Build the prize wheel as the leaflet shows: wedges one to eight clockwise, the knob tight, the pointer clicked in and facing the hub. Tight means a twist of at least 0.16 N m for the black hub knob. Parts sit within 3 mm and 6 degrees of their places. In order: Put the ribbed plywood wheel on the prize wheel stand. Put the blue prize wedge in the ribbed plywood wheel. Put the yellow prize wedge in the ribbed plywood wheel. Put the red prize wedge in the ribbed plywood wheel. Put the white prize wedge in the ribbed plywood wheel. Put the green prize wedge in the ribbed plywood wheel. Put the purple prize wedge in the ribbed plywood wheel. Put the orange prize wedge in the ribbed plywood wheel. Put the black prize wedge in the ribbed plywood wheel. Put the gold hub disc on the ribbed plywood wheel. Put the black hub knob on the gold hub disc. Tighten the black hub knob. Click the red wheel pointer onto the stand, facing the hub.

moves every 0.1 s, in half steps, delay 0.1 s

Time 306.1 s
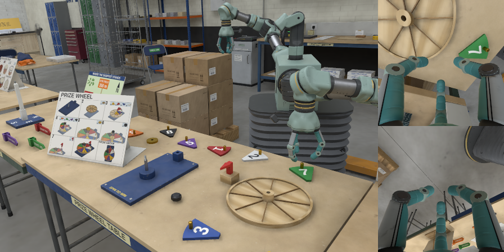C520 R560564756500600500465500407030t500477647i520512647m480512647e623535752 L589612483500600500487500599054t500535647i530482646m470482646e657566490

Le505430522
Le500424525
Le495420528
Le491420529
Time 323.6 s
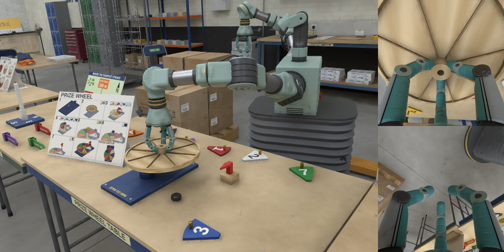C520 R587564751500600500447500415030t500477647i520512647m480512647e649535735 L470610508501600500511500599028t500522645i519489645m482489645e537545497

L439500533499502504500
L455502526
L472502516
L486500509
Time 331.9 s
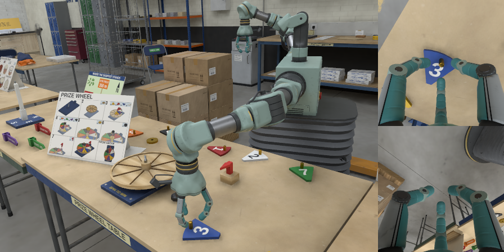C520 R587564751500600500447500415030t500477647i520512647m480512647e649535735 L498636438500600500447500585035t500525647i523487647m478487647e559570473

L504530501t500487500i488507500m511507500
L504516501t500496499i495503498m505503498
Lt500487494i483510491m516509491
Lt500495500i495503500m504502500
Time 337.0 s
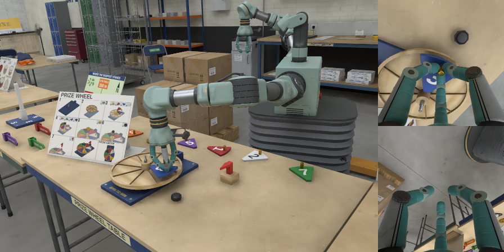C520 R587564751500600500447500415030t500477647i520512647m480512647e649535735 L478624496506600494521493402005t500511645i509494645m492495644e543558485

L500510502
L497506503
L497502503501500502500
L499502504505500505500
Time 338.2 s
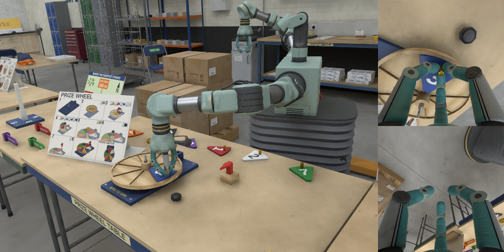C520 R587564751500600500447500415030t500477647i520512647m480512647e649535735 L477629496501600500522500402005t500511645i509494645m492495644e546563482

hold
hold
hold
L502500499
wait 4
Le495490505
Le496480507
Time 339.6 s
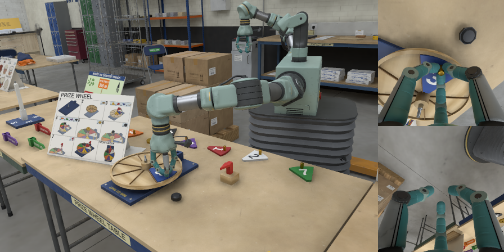C520 R587564751500600500447500415030t500477647i520512647m480512647e649535735 L477629496501600500522500402005t500512645i509494645m492495644e545559484

L504494499t500501500i501499500m499499500
Lt500502500i502499500m498499500
L502490500t500503500i502499500m497498500
L502482500t500507500i506497500m493496500
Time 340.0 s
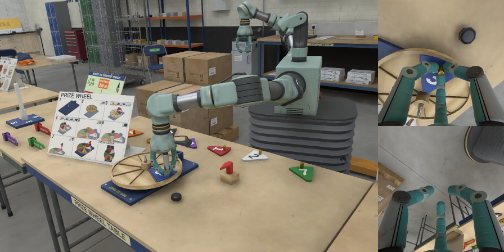C520 R587564751500600500447500415030t500477647i520512647m480512647e649535735 L477629496501600500522500402010t500514646i511493645m490494645e545558484

L505474497500502500500t500508501i508496501m491495501
L509468490500506500500
L519468472499514498500
L532474446499526498500m498499501
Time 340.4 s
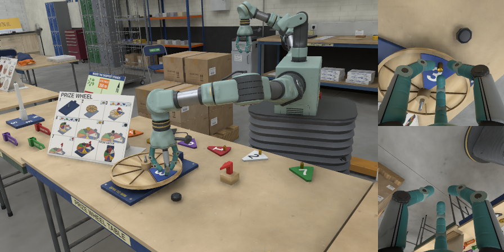C520 R587564751500600500447500415030t500477647i520512647m480512647e649535735 L478625495501600500520500402027t500522646i519489646m481489646e546556484

L545482422497538495500t500501500
L558490403498548493500
L565492390496554493500
L569494383496556493500e553484478
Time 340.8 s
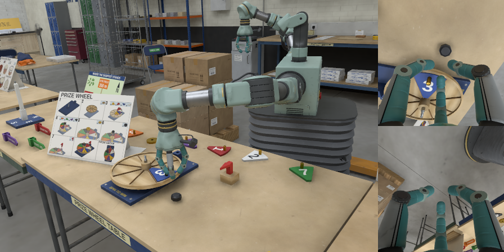C520 R587564751500600500447500415030t500477647i520512647m480512647e649535735 L487622477504600498490498400030t500523647i519489646m480488647e556558477

L572494381493558494500
L572494380491558494500
L572496380491558496500
L572496380493558496500
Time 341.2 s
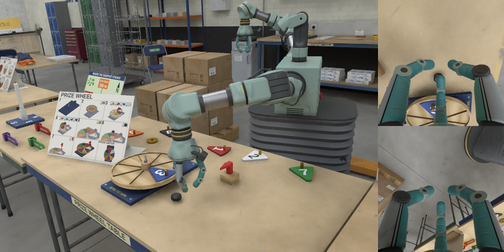C520 R587564751500600500447500415030t500477647i520512647m480512647e649535735 L498621458505600493459495409030t500523647i519489646m480488647e563554475

L572498380493560496500
L572500381491560496500
L572502381490560498500
L572504381492560498500
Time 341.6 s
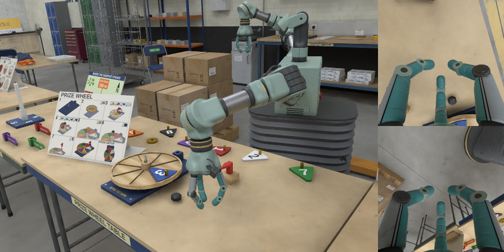C520 R587564751500600500447500415030t500477647i520512647m480512647e649535735 L513622433503599486425492434030t500523647i519489646m480488647e573551472

L570506381492558500500
L569512383492558500500
L565518390492556500500
L558524405492550500500
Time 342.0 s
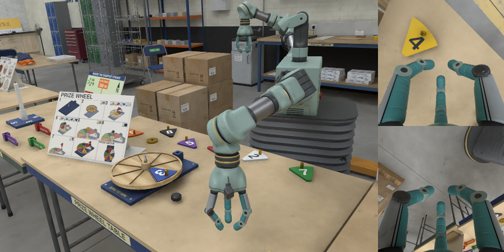C520 R587564751500600500447500415030t500477647i520512647m480512647e649535735 L524624413497598482408490462030t500523647i519489646m480488647e577554470

L547528423492542500500
L533534446494530501500
L521532466496520501500
L511524482
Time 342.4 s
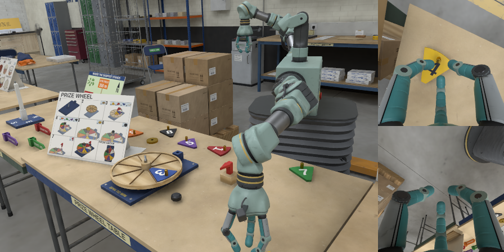C520 R587564751500600500447500415030t500477647i520512647m480512647e649535735 L532631399491598480401489487030t500523647i519489646m480488647e578564468

L506512491
L504504499
hold
hold
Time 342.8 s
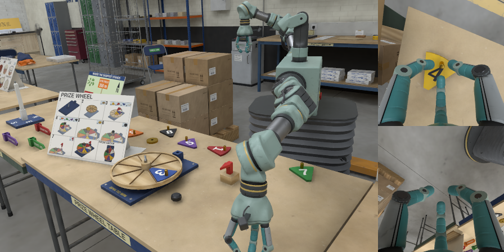C520 R587564751500600500447500415030t500477647i520512647m480512647e649535735 L532633398491597479401489489030t500523647i519489646m480488647e577566468

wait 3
L501496502
hold
L501496502
hold
hold
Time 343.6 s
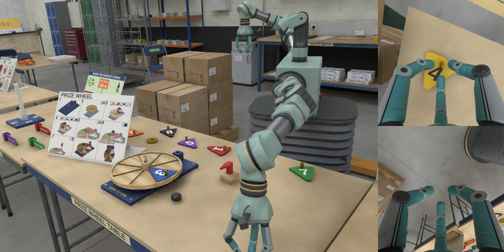C520 R587564751500600500447500415030t500477647i520512647m480512647e649535735 L532633398491597479401489489030t500523647i519489646m480488647e577565468

L502516500t500498500i498501500m502502500
L500532500t500489500i491505500m509506500
L500538502t500488500i490506500m510506500
L500530500t500493497i491505496m510505496
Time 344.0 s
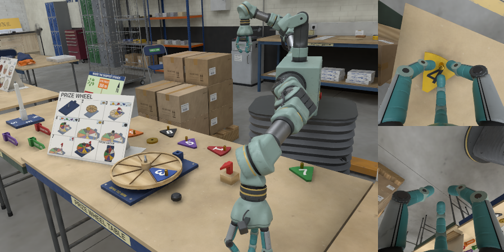C520 R587564751500600500447500415030t500477647i520512647m480512647e649535735 L532637398491597479401489489020t500517647i516491647m484491647e577567467

L502518500t500498500i498501500m503501500
Lt500495498i494503497m506503497
Lt500486494i484509491m516509491
Lt500476486i472516479m527516479
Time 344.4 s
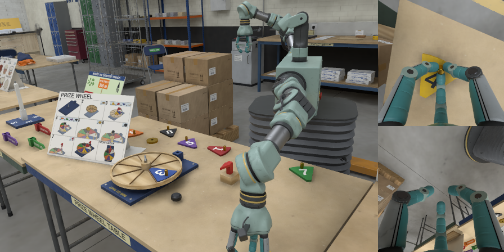C520 R587564751500600500447500415030t500477647i520512647m480512647e649535735 L532640398491597479401489489007t500511646i510494646m490494646e576569467

Lt500475483i470518475m529518475
Lt500477485i472517477m527516478
Lt500479487i475516480m525515481
L502494500t500480488i476515481m523515482
L502478500i476515482m523515483
L501460502500496500500t500481488i477514482m522514483
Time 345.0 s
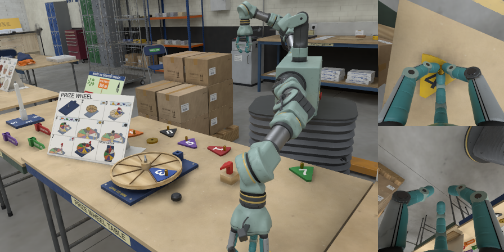C520 R587564751500600500447500415030t500477647i520512647m480512647e649535735 L532640398491597479401489489006t500511646i509494645m491494645e576569467

L496434509500490500500i477514483m522514484
L484418523500484500500t500481489i478514483e507456506
L464408547501478502500
L444412569501472502500
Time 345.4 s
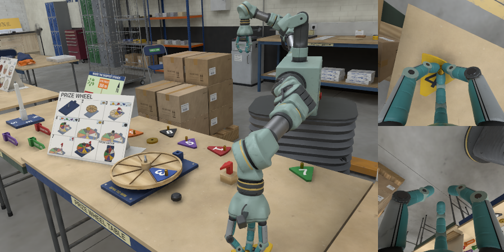C520 R587564751500600500447500415030t500477647i520512647m480512647e649535735 L530628401493597479402489482006t500511646i509494645m491494645e578561468

L429426588501470502500
L420444600500470502500t500482489i479514484m521514485
L415460605500470502500m520514485
L413470607501470502500
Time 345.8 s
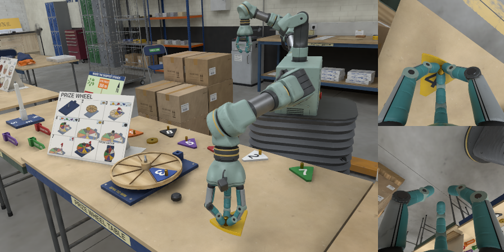C520 R587564751500600500447500415030t500477647i520512647m480512647e649535735 L516616417496597478408488464006t500511646i509494645m491494645e574550472

L413480607501470502500i479514485
L412488608501470502500e439498522
L412492608501470502500
L412494608501470502500
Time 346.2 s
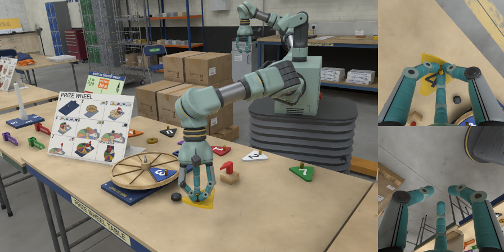C520 R587564751500600500447500415030t500477647i520512647m480512647e649535735 L502613434499597477415487449006t500511646i509494645m491494645e567548475

L413496607501470502500
L412500608501470502500
L410502608501470504500
L410504608501470504500
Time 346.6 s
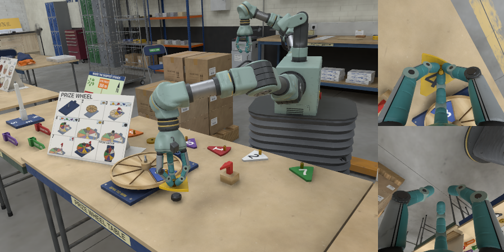C520 R587564751500600500447500415030t500477647i520512647m480512647e649535735 L485613454503597477427487433006t500511646i509494645m491494645e552548483

L413508607501470504500
L415512605501472502500
L424518595500474502500i480514485m519514486
L436524579500478502500
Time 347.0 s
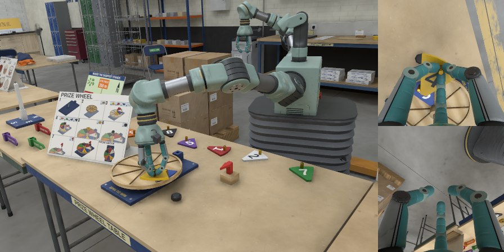C520 R587564751500600500447500415030t500477647i520512647m480512647e649535735 L467615476507597478443486419006t500511646i509494645m491494645e530549502

L453530559501484504500
L470532540501490502500
L485524521
L493516511500498502500
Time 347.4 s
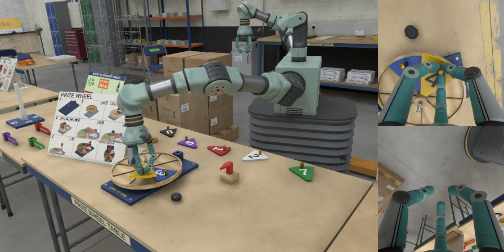C520 R587564752500600500447500415030t500477647i520512647m480512647e649535735 L458620486508597479451485414006t500511646i510495645m490495645e523553510

hold
hold
hold
hold
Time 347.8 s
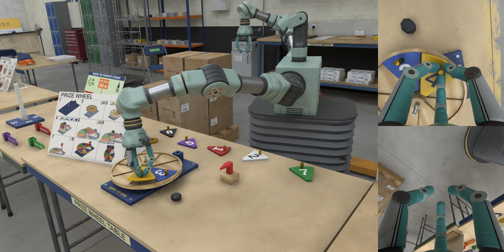C520 R587564751500600500447500415030t500477647i520512647m480512647e649535735 L457623487508597479452485413006t500511646i510495645m490495645e522555511

hold
hold
L504498499
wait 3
L504504499499500498500
L504512499499502496500
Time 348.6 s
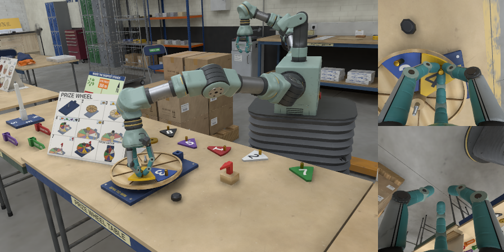C520 R587564751500600500447500415030t500477647i520512647m480512647e649535735 L457623487508597479452485414006t500511646i510495645m490495645e522554511

L504516501
L503512503
L503506505
L504504507502498500500
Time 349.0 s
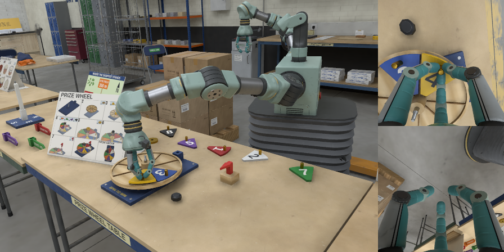C520 R587564751500600500447500415030t500477647i520512647m480512647e649535735 L457626487510597478451486414006t500511646i510495645m490495645e521556512

L504504507506500499500
L503506503510500500500
L503506497512500501500
L504506493512500501500
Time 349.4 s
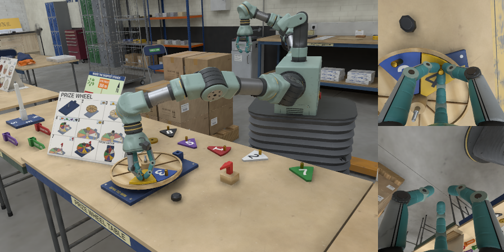C520 R587564751500600500447500415030t500477647i520512647m480512647e649535735 L458627488510598482451489413006t500511646i510495645m490495645e520558511

hold
L506500499504498501500
hold
L504498501500498500500
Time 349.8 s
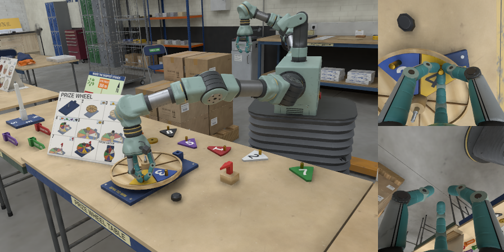C520 R587564751500600500447500415030t500477647i520512647m480512647e649535735 L458628487509599487452493413006t500511646i510495645m490495645e521560511

hold
hold
hold
L504496501t500491495i490508494m510508494
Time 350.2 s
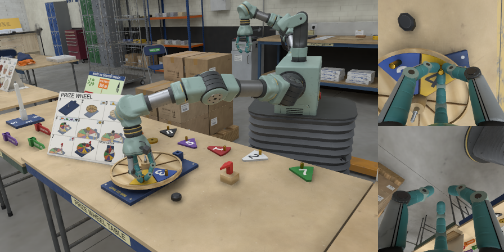C520 R587564751500600500447500415030t500477647i520512647m480512647e649535735 L458628487510599487452493412006t500511646i510495645m490495645e520560511

Lt500499500i499500500m501500500
L504494499t500501500i501499500m499499500
L504492499t500502500i502499500m498499500
L504486499t500503499i503499499m497499499
L504478501t500508500i507496500m493496500
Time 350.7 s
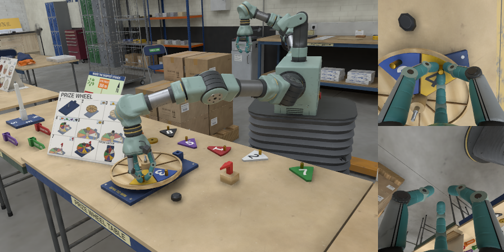C520 R587564751500600500447500415030t500477647i520512647m480512647e649535735 L458628487510599487452493412011t500513646i512493646m488493646e520559511

L504466501500506500500t500509500i508496500m492495500
L507458504502512500500i506496501m494496501
L519448509503528503500
L537442515505542503500e556440448
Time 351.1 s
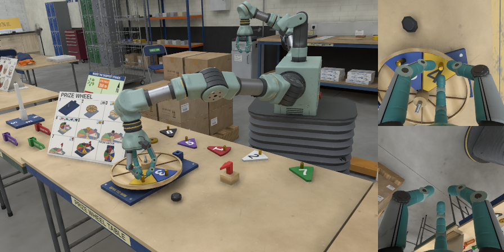C520 R587564751500600500447500415030t500477647i520512647m480512647e649535735 L458623488509599487449493414027t500522646i518490646m481489646e521557511

L560442525507558504500
L578450533510566502500
L591462540510572502500i501500500
L598474546512574501500
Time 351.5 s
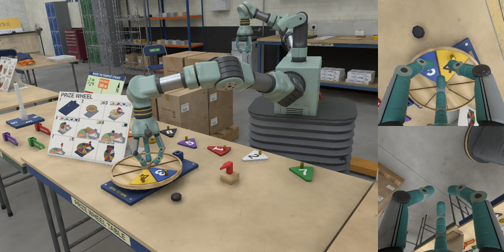C520 R588564751500600500447500415030t500477647i520512647m480512647e649535735 L469612492502599490421495439029t500523646i519489646m481489647e540544494

L601482549513578499500
L603488550511578497500
L606492548512578495500
L606496548510578492500e564516458
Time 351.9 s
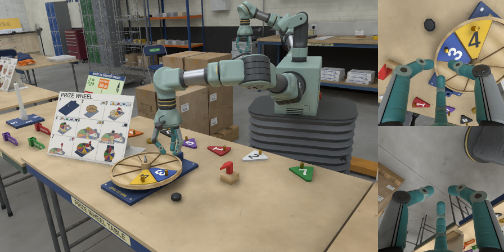C520 R587564751500600500447500415030t500477647i520512647m480512647e649535735 L484610501498600496402497478029t500523646i520489646m481489647e553544484

L606498548510578492500e557510467
L604500548508578492500e551500477
L604500548509578490500
L602502547507576487500
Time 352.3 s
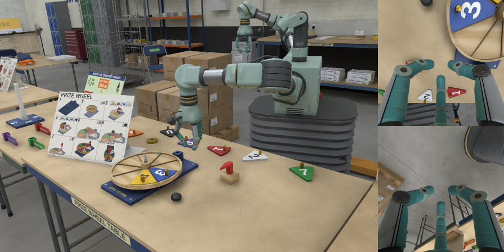C520 R587564751500600500447500415030t500477647i520512647m480512647e649535735 L506610511502600502406501534029t500523646i520489646m481489647e568545476

L593502543507568489500
L582504536505560489500
L565506528504546493500
L552508523501532494500
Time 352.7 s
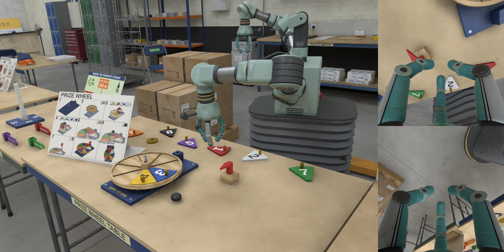C520 R587564751500600500447500415030t500477647i520512647m480512647e649535735 L522610519509600503429504570029t500523646i520489646m481489647e573543475

L536508515501516496500
L522506510
hold
hold
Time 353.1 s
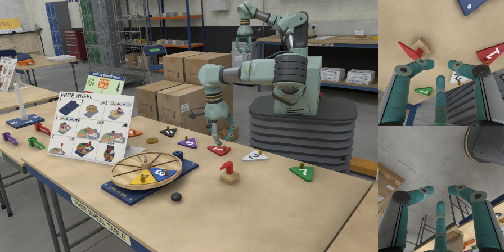C520 R587564751500600500447500415030t500477647i520512647m480512647e649535735 L528612522512599503437505577029t500523646i520489646m481489647e574543475

hold
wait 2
L502500499
hold
hold
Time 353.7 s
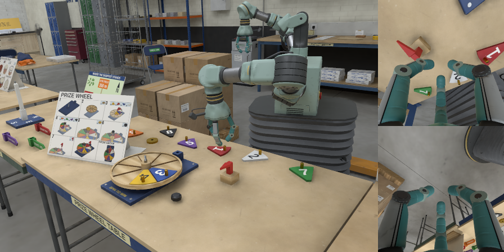C520 R587564751500600500447500415030t500477647i520512647m480512647e649535735 L528612522512599503436505577029t500523646i520489646m481489647e574543475

hold
B501499501
B504495506
L500498500 B510489513
B516481521
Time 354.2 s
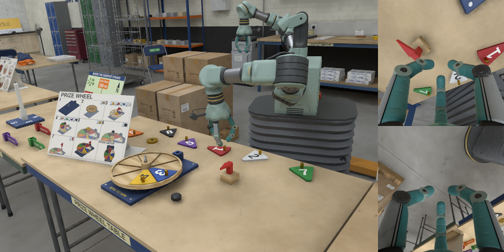C520 R584563752500600500449500414030t500477647i520512647m480512647e645535738 L529613522512599503435505576029t500523646i520489646m481489647e576543477

B522475529
B528469536
B533464542
B537460547
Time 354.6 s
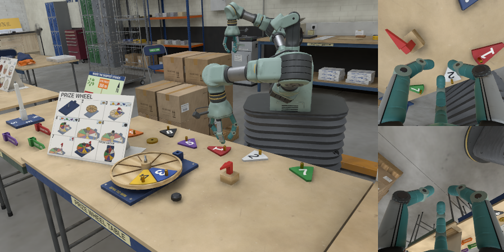C520 R562564764500600500458500409030t500477647i520512647m480512647e625535756 L532613529511599504427505569029t500523646i520489646m481489647e583543488

B541456552
B544453556
B546451558
B548450560
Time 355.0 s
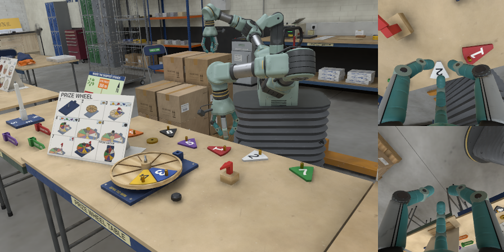C520 R531564775500600500472500404030t500477647i520512647m480512647e599535773 L534613538511599506418505557029t500523646i520489646m481489647e590543502

B548450561
B548450560
B546451558
B544453556
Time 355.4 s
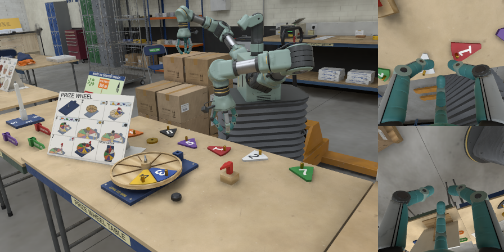C520 R484564783500600500492500400030t500477647i520512647m480512647e546535796 L536612552509599508408505540029t500523646i520489646m481489647e598543530

B541456552
B537460547
B533464542
B528469536
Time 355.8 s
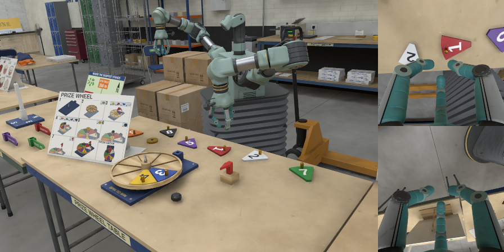C520 R454565783500600500505500400030t500477647i520512647m480512647e518535804 L535612560508599509404506527029t500523646i520489646m481489647e600543545

B522475529
B516482521
B511488514
hold
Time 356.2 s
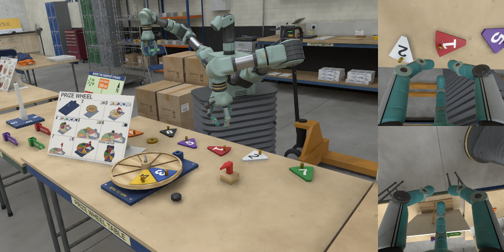C520 R435564781500600500513500401030t500477647i520512647m480512647e495535807 L534612566508599509402506520029t500523646i520489646m481489647e600543557

hold
hold
hold
hold
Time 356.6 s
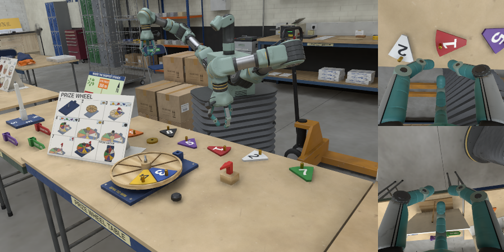C520 R435564780500600500513500401030t500477647i520512647m480512647e492535807 L535612565507599510402505519029t500523646i520489646m481489647e600543559

hold
hold
hold
hold
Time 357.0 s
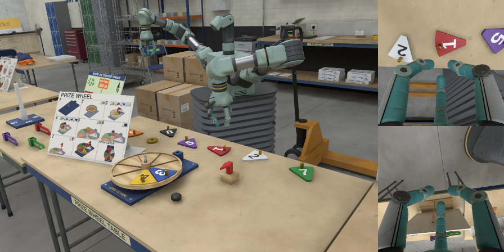C520 R434564780500600500513500401030t500477647i520512647m480512647e492535807 L534613565508599510402506519029t500523646i520489646m481489647e600543558

L506512499
L508526500
L508548502
L504560501
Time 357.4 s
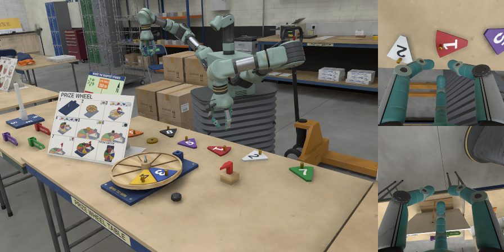C520 R434564780500600500513500401030t500477647i520512647m480512647e492535807 L535617565507599510402505519029t500523646i520489646m481489647e600545558

L504570501
L502568499
L502556500
L502542500
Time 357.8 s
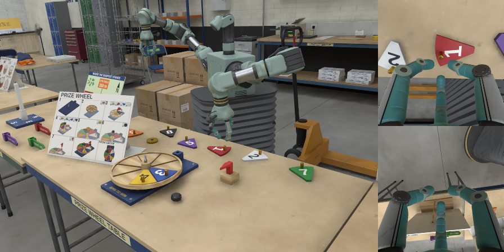C520 R434564780500600500513500401030t500477647i520512647m480512647e492535807 L535630565508599510402505519029t500523646i520489646m481489647e598551555

L502522500
hold
hold
hold
L503518503500498500500t500493500i493504500m507504500
